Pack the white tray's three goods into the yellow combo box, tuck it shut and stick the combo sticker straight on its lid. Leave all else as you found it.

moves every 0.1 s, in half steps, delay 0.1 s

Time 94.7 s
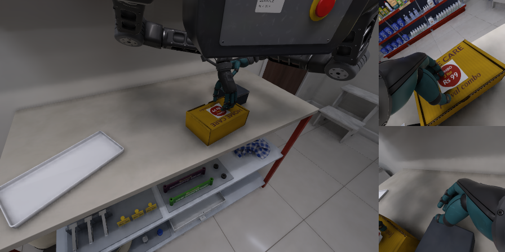C541 R552598457457563435423513563016t515531624i521563625m504562625r488563621e646553403 L537603404485599504452490587048t515483624i521418625m504422625r487418621e449537416

L498492468488502493500i500507500m500504500r500507500
L499510474i500507500m500508499
L502522485497500498500m500508499
L503522495
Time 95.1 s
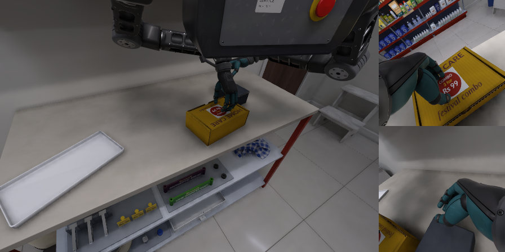C541 R552598456457562435423513563016t515531624i521563625m504562625r488563621e646553403 L537601399488599498452496588045t515482624i521423626m504420626r487423622e447538414

L500512500
L496498502
L491484499
L474482485
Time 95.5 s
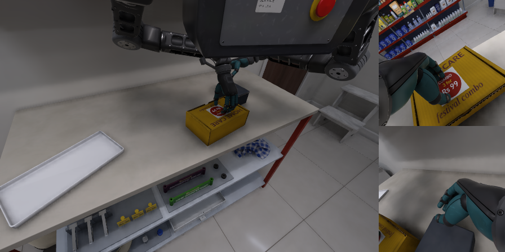C541 R552598456457562435423513563016t515531624i521563625m504562625r488563621e646553403 L537603398489599498452497588043t515482624i521424626m504424625r487423621e447539414

L459490471
L463510473
L483522485
L498522496
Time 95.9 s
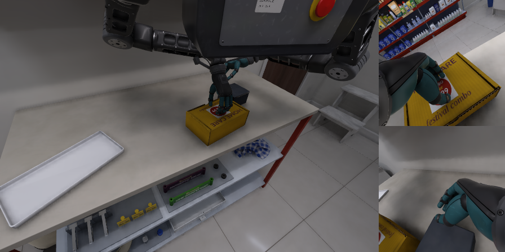C541 R552598456457562435423512563016t515531624i521563625m504562625r488563621e646553403 L530602393488599498452496587043t515482624i521424626m504424626r487423621e441537411

hold
L497496505
L495484509
L485482521
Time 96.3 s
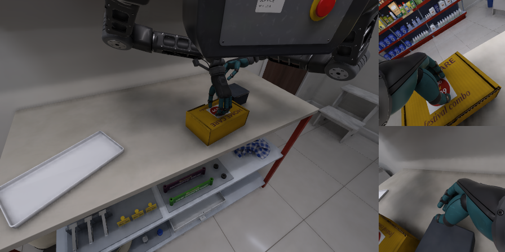C541 R552598456457562435423513563016t515531624i521563625m504562625r488563621e646553403 L530603394489599498452497588043t515482624i521424626m504425625r487424621e441538410

L477490531
L479510527
L490524513
L499522502
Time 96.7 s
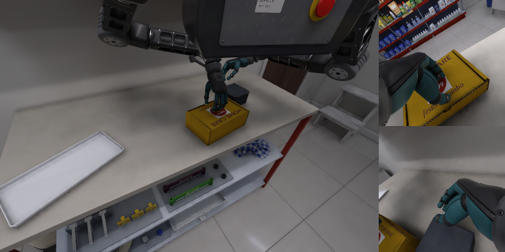C541 R552598456457562435423512563016t515531624i521563625m504562625r488563621e646553403 L526602398488599498452496587043t515482624i521424626m504424626r487424621e438536410

L502512501
L498496503
L495482509
L486482520
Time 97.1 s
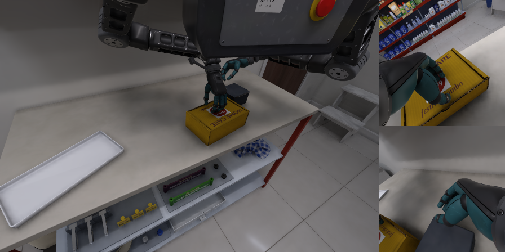C541 R552598456457562435423513563016t515531624i521563625m504562625r488563621e646553403 L526603398489599498452497588042t515482624i521424626m504425625r487424621e438536410

L477492531
L479510527
L489522514
L499522502
